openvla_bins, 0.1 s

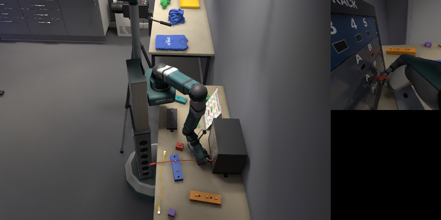R 288 321 1588, 72 53 44, -15 75 -65, 0, tips 11 39 122, 15 60 126, 7 45 62. Base. Camera 1423, 2 -69 -73

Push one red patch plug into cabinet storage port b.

126 129 128 127 129 128 0 126 118 132 126 139 132 128 128 128 128 128 128
